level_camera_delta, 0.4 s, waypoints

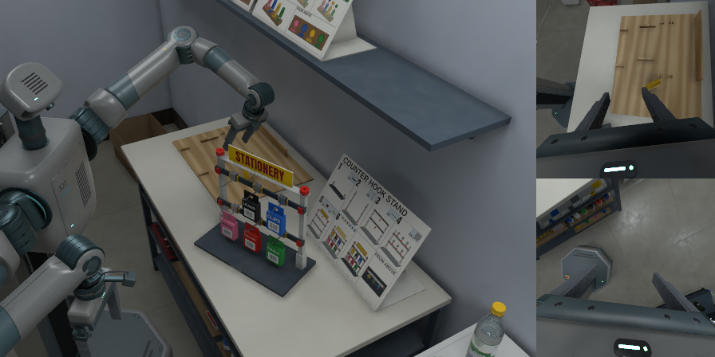R -362 985 723, 0 100 0, -12 0 -99, 128. L -116 1013 1566, -35 88 32, 75 5 66, 74. Base. Camera 1999, 0 60 80, 100 0 0

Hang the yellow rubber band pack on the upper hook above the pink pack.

R500500500 L540605597513465507500 B500500500
